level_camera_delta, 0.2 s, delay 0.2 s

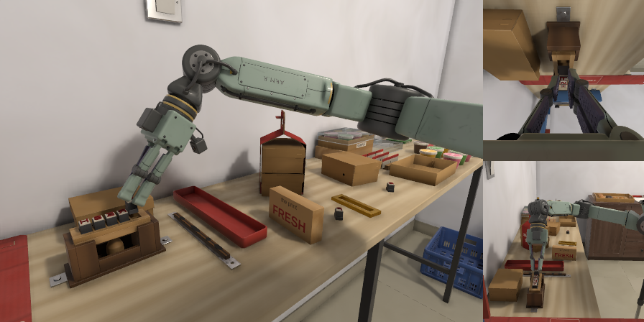R -186 174 431, -46 80 -38, 62 -1 -78, 15. Camera 291, 0 27 96, 100 0 0

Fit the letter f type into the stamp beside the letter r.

R501503501500500500485
